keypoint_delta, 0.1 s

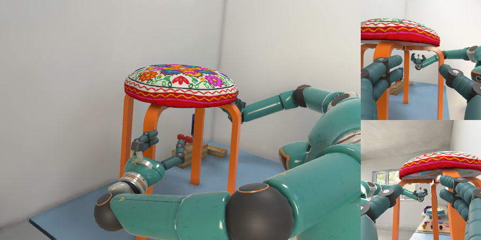R 203 301 1289, -36 -52 -77, -91 0 42, 54, tips 0 -36 146, 12 35 147, -12 35 146. L -13 296 772, 39 -31 87, 91 0 -40, 54, tips 0 36 145, 12 -35 147, -12 -35 147. Base. Camera 663, 2 30 95, 100 -7 0

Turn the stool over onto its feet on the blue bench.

R519500500506500497497500501t500500500i500500500m500500500 L504500495504500498496500503t500500500i500500500m500499500 B500500500
